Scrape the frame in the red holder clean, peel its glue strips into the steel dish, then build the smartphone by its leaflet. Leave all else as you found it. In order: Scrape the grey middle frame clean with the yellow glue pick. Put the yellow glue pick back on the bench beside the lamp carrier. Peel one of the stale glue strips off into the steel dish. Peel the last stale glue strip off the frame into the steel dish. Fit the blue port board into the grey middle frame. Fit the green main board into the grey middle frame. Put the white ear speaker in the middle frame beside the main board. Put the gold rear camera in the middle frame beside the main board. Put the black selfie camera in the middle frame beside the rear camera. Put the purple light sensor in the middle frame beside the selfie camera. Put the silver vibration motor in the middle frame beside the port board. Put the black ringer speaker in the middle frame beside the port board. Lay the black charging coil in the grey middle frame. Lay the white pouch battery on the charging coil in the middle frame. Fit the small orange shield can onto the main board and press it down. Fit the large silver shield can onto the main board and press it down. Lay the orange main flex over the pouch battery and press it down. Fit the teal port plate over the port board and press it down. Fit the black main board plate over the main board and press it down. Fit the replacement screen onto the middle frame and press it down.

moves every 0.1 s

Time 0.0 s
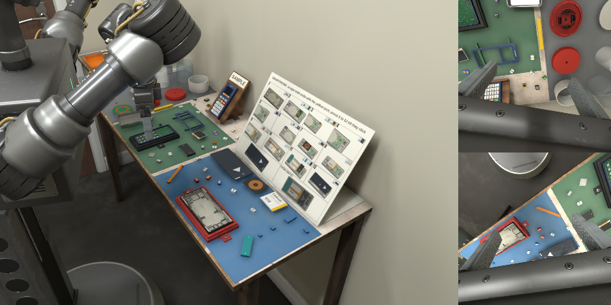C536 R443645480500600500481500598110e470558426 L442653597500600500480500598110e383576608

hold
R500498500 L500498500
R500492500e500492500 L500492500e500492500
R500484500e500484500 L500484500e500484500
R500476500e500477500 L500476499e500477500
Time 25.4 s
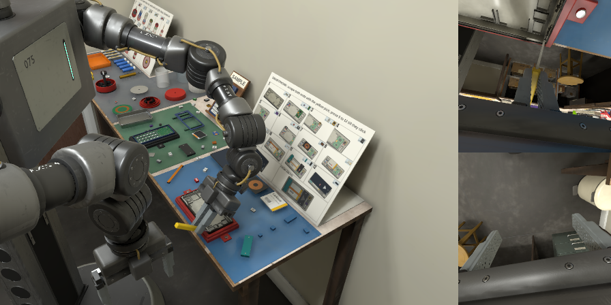C536 R458657359500600500581500559110e431563310 L478685421445576465554501416011e484605493

L513503509
L518503512
L519503513
L519503513
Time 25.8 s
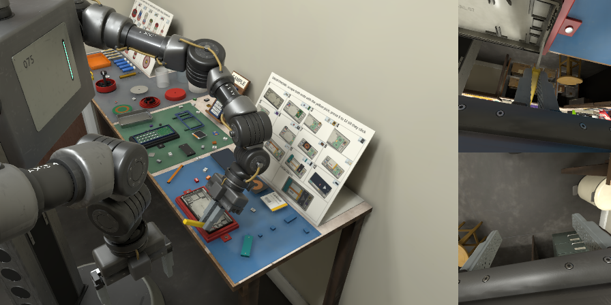C536 R458657359500600500581500559110e431563310 L484685424445576465554500416011e484603492

L519503514
L519503514
L519503513
L515503510
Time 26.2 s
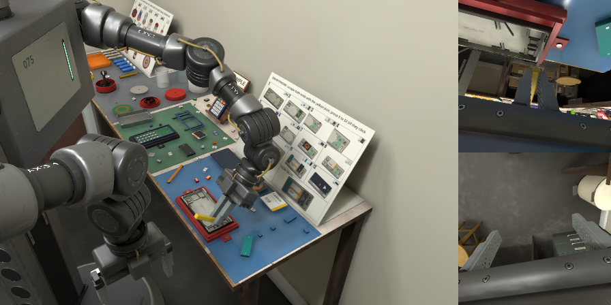C536 R458657359500600500581500559110e431563310 L490685429445575465554500416011e484602491

L510503507
L505500504
L501496501
L488495493
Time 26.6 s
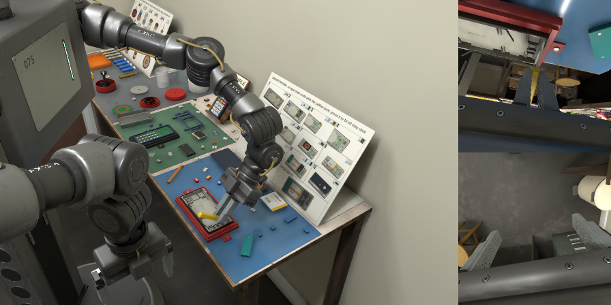C536 R458657359500600500581500559110e431563310 L491685429445576465554500416011e484601490

L474495484
L463497477499500500500
L463499476
L476501484
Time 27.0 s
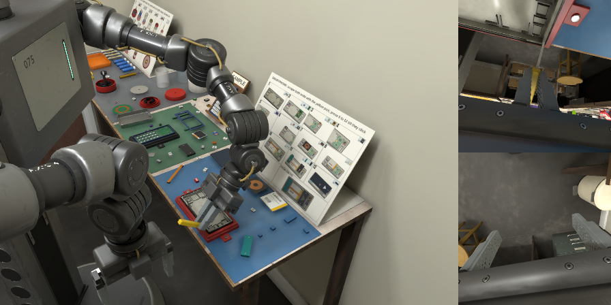C536 R458657359500600500581500559110e431563310 L479684421445576465554500416011e484604494

L490503493
L500505500
L503506502
L508505505
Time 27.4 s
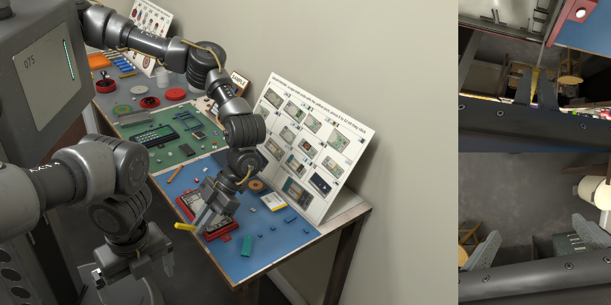C536 R458657359500600500581500559110e431563310 L478685421445575464554500416011e483605494

L513503509
L518503512
L520503513
L519504513
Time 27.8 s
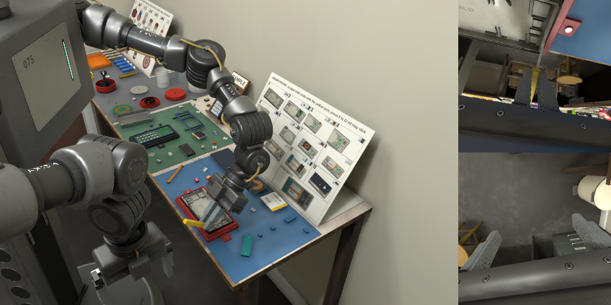C536 R458657359500600500581500559110e431563310 L484685424445575464554500416011e484604493

L519504513
L519503514
L519504513
L515503511
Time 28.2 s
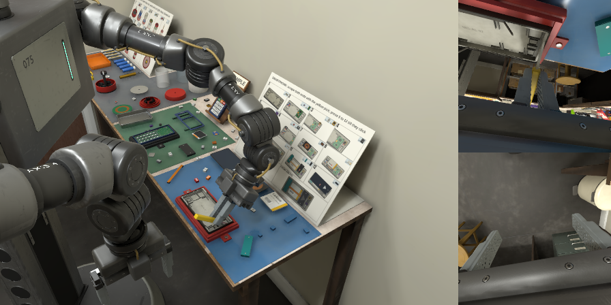C536 R457657358500600500581500559110e431563310 L490685428445575464554500416011e483603491

L510503507
L506500505
L503497503
L501496502
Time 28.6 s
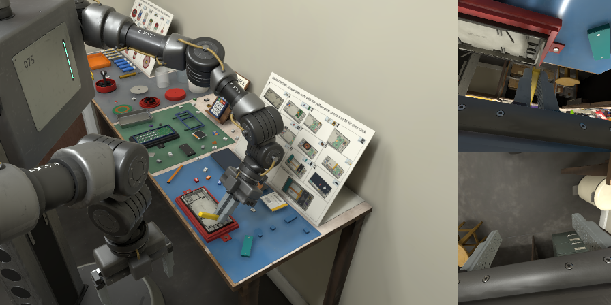C536 R458657359500600500581500559110e431563310 L492685430445576464554500416011e484602490

hold
hold
hold
hold
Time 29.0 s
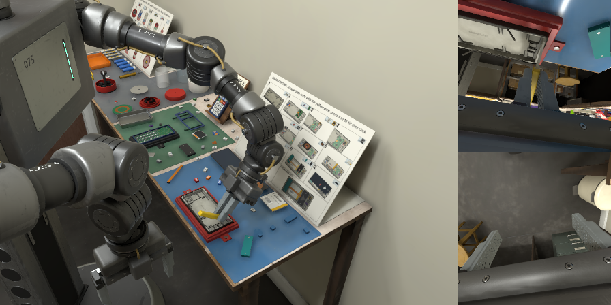C536 R458657359500600500581500559110e431563310 L492684430445576464554500416011e484601491

L495493503
L488488508
L475489517
L463494525
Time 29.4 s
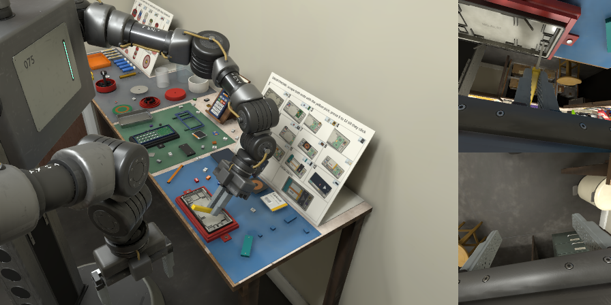C536 R458657358500600500581500559110e431563310 L486681434446576465554500416011e486601500

L456498530
L454499531
L454500530
L454500529e493510545
